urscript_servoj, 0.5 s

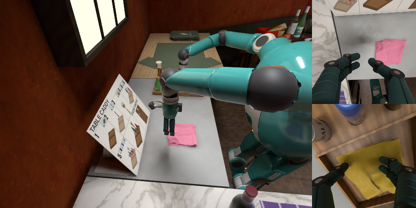R joints 56 77 -52 100 82 -81 145, 450 -375 28, -2 -1 -100, -33 -94 1, 70, tips 0 -44 145, 12 43 146, -12 43 147. L joints 122 61 -110 95 -65 70 -47, 505 194 178, -1 0 -100, -10 -99 0, 18, tips 0 18 146, 12 -17 146, -12 -17 146. Torso joints 462. Base. Camera 484 718 711, 11 -78 -61, -99 -11 -4
servoj([0.9801, 1.3365, -0.9011, 1.7468, 1.4235, -1.4131, 2.5351]) # right
rq_move(113) # right
set_thumb([0.000, -0.044, 0.145]) # right
set_index([0.012, 0.043, 0.146]) # right
set_middle([-0.012, 0.043, 0.147]) # right
servoj([2.1317, 1.0622, -1.9259, 1.6531, -1.1370, 1.2157, -0.8228]) # left
rq_move(218) # left
set_thumb([0.000, 0.018, 0.146]) # left
set_index([0.012, -0.017, 0.146]) # left
set_middle([-0.012, -0.017, 0.146]) # left
set_torso([0.462])
set_base([0.000, 0.000, 0.0000])

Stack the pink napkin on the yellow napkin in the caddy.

servoj([1.0797, 1.3879, -0.8337, 1.8183, 1.5185, -1.5538, 2.5680]) # right
rq_move(152) # right
set_thumb([0.000, -0.033, 0.145]) # right
set_index([0.012, 0.031, 0.146]) # right
set_middle([-0.012, 0.030, 0.147]) # right
servoj([2.1316, 1.0619, -1.9257, 1.6515, -1.1366, 1.2161, -0.8240]) # left
set_thumb([0.000, 0.019, 0.146]) # left
